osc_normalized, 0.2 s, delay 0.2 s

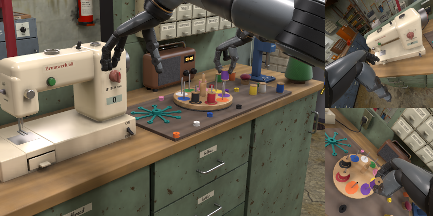R 561 -298 138, 0 -1 -100, 99 -12 0, 21, tips 17 28 123, 25 65 125, 6 66 124, -14 42 57. L 528 355 295, 0 0 -100, -98 -21 0, 96, tips 17 13 122, 29 -106 123, 6 -107 125, -18 -107 121. Camera -10 1158 538, 47 -82 -34, -86 -50 1

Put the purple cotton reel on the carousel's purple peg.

[0.002, 0.000, -0.146, 0.000, 0.000, 0.000, 0.88, 0.000, 0.000, 0.000, 0.000, 0.000, 0.000, 0.000, 0.000, 0.000, 0.000, 0.000, 0.000, 0.000, 0.000, 0.000, 0.000, 0.000, 0.000, -1.00, 0.000, 0.000, 0.000, 0.000, 0.000, 0.000, 0.000, 0.000, 0.000, 0.000, 0.000, 0.000]
